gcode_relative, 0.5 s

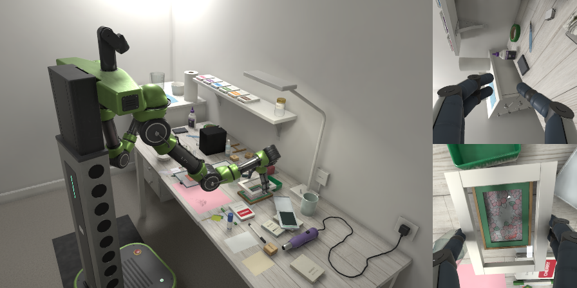R 648 -331 74, 1 0 -100, -15 -99 0, 122, tips 0 -69 147, 12 70 147, -12 70 147. L 542 412 241, 87 35 -34, -32 -12 -94, 36, tips 0 27 145, 12 -26 147, -12 -26 146. Base. Camera -488 -1167 1024, 62 64 -46, 74 -68 5

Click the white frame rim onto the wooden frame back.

T1 G91 G1 X-4.7 Y5.3 Z-26.1 A-3.0 B-1.7 C0.1 S106.8
T1 M100 (thumb) 0.0 -1.1 0.0
T1 M100 (middle) 0.0 -1.3 0.0
T2 G91 G1 X0.0 Y0.0 Z0.0 A0.0 B0.0 C0.0 S36.3
